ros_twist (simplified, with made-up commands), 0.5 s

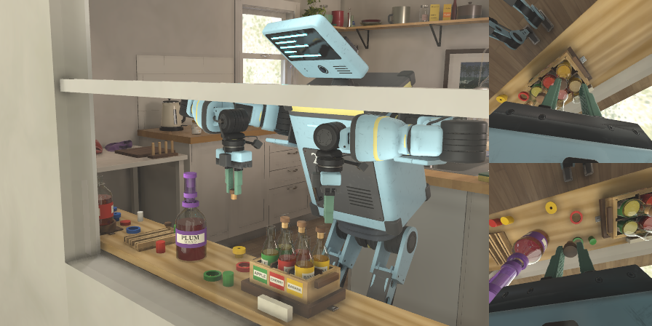R 399 -168 250, -1 0 -100, 1 100 0, 25. L 381 167 233, 0 0 -100, 77 64 0, 36. Base. Camera 1437 914 599, -70 -70 -18, -71 71 0

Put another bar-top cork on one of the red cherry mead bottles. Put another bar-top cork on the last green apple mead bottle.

right_twist: {linear: {x: 0.064, y: 0.227, z: 0.013}, angular: {x: 0.00, y: 0.00, z: 0.00}}
right_gripper: {position: 0.019}
left_twist: {linear: {x: 0.000, y: 0.000, z: 0.000}, angular: {x: 0.00, y: 0.00, z: 0.00}}
left_gripper: {position: 0.036}
cmd_vel: {linear: {x: 0.000, y: 0.000}, angular: {z: 0.000}}
